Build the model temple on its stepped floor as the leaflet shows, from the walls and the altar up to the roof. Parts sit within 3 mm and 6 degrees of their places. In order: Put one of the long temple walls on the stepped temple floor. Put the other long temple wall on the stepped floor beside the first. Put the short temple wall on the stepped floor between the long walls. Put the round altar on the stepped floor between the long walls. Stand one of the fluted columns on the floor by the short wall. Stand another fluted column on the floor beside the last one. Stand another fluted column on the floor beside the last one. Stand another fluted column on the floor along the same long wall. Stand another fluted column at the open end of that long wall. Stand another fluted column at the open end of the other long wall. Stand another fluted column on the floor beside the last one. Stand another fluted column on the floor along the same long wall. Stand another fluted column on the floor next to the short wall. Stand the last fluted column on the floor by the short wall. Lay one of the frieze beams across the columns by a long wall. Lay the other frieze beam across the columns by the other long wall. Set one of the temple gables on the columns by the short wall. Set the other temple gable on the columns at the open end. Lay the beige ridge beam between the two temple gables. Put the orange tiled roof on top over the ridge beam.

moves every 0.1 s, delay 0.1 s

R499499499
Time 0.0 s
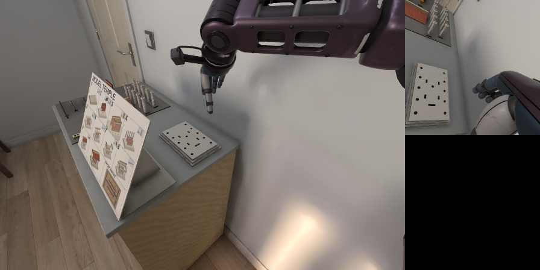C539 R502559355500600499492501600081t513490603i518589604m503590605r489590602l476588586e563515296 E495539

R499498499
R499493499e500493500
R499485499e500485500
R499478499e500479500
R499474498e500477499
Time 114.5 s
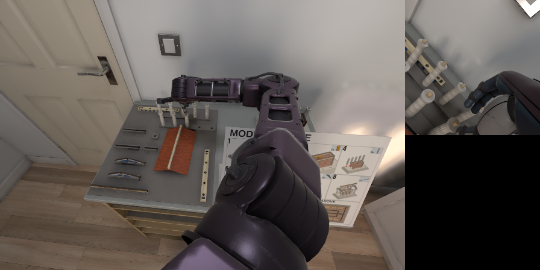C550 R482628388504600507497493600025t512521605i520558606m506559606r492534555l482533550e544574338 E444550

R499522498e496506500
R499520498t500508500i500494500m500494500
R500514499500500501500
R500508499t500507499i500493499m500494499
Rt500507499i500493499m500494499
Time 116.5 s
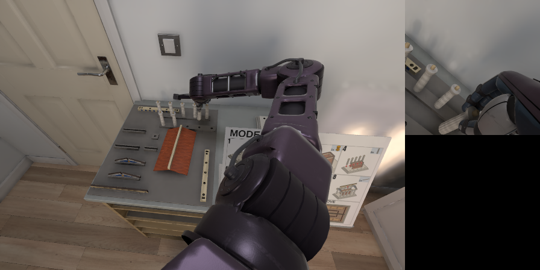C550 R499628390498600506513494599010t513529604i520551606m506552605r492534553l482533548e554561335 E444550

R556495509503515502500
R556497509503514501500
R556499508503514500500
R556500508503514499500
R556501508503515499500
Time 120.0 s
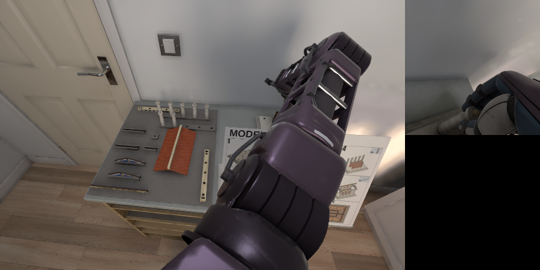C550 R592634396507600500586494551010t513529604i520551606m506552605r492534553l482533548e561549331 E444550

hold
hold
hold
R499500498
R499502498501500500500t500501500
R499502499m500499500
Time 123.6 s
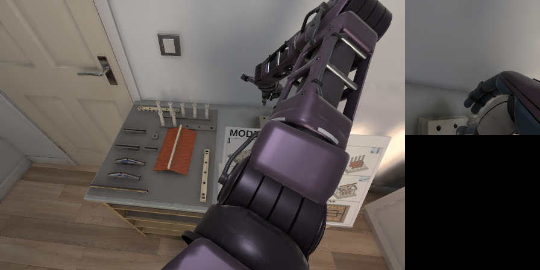C550 R563623395508600505568492573025t512521605i520558606m506558605r492534555l483533550e556533330 E444550

R442503496499485501500e496506505
R442503497499485502500
R443503497499484502500
R443503497499484501500
R443503497499485501500
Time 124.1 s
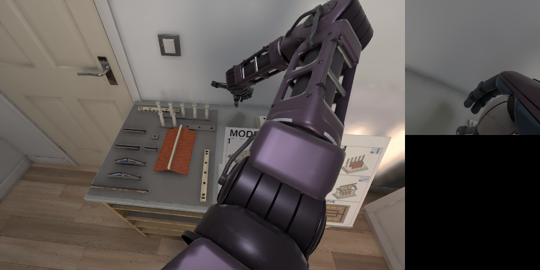C550 R533625394505600505546493589025t512521605i520558606m506558605r492534555l483533550e554536332 E444550

R443503497499485501500
R442504496499484501500
R443503496499484500500
R444501496500484500500
R444501496500484500500
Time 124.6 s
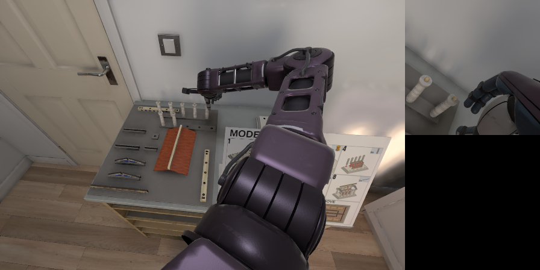C550 R504626392504600503520496598025t512521605i520558606m506558605r492534555l483533550e554557335 E444550

R442501496501483500500e472550503
R441500495501482500500e467529507
R445499494502483499500e469516507
R454500495502486499500e472513505
R466502496502490500500
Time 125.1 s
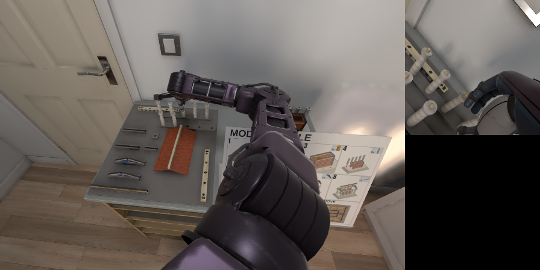C550 R476626390504600506490495599025t512521605i520558606m506558605r492534555l483533550e541581337 E444550

R476505496501493501500
R488504497501496501500
R494503499
hold
hold
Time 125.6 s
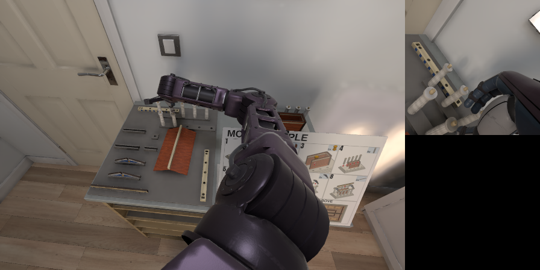C550 R468628390503600508482493598025t512521605i520558606m506558605r492534555l483533550e534585338 E444550

hold
R498511499
R497520498499500500500
R497525497
R499498500500500500500
hold
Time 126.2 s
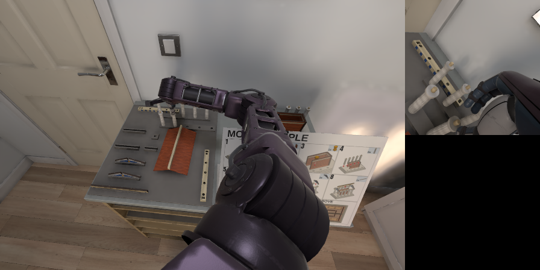C550 R468630391503600508482493598025t512521605i520558606m506558605r492534555l483533550e534586338 E444550

hold
R498501498
hold
R499500500500500500500
Re502493502
hold
R500499499e501491503
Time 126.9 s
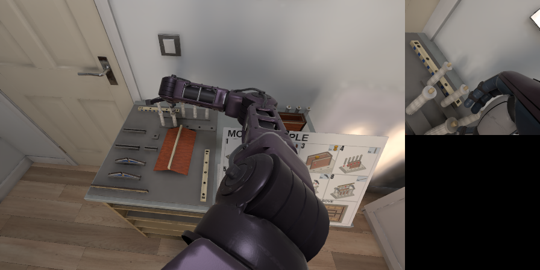C550 R468629391503600508482492598025t512521605i520558606m506558605r492534555l483533550e535585338 E444550

Re501493502
hold
hold
hold
hold
Re501490503
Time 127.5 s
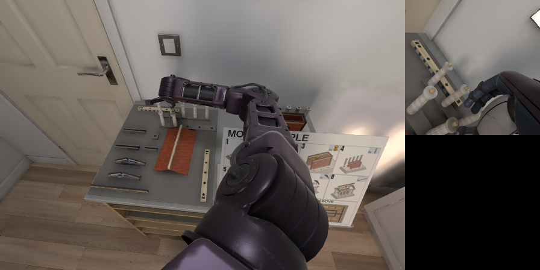C550 R468629391503600508482493598025t512521605i520558606m506558605r492534555l483533550e535582339 E444550

Re500482506
R500499499e500480506
Re499482505
Re500482504
R500499499e498484504
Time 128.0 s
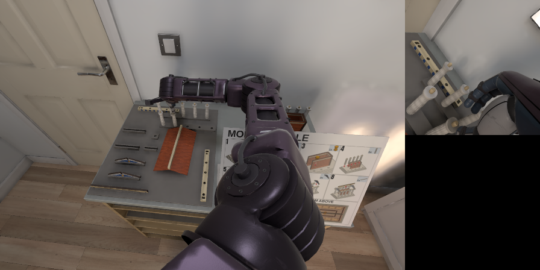C550 R468629391503600508482492598025t512521605i520558606m506558605r492534555l483533550e535575341 E444550

Re499485503
Re497486503
Re496487503
Re495487503
Re495486503
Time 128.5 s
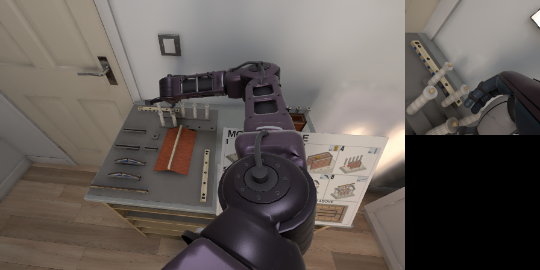C550 R468629391503600508482492598025t512521605i520558606m506558605r492534555l483533550e533567343 E444550

Re494485503
Re496485502
Re495486502
Re494486502
hold
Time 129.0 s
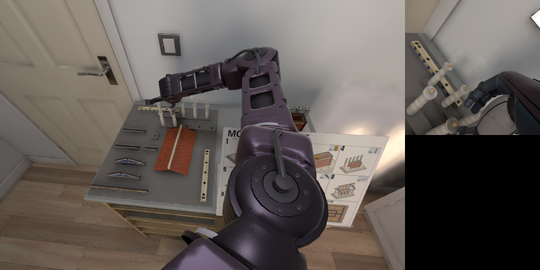C550 R468629391503600508482493598025t512521605i520558606m506558605r492534555l483533550e531560344 E444550

hold
hold
hold
R499498498500499500500
R498496497
R498496497499499500500
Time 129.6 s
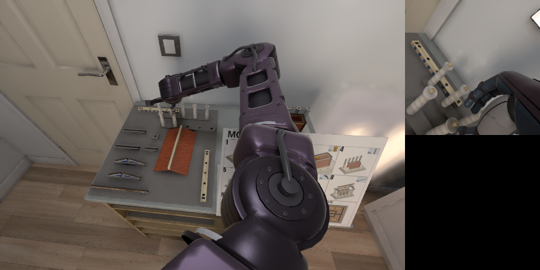C550 R468629391503600508482493598025t512521605i520558606m506558605r492534555l483533550e530558344 E444550

R499498497
hold
hold
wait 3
R501499498
hold
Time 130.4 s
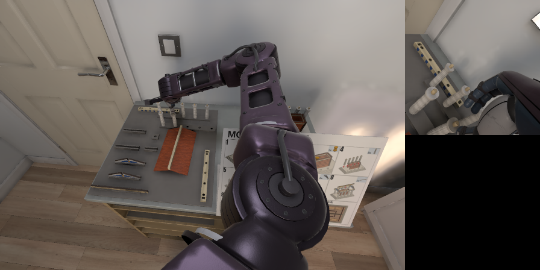C550 R468629390503600507481494598025t512521605i520558606m506558605r492534555l483533550e530558344 E444550

hold
hold
R499508499
R499517498500501500500
R499521498
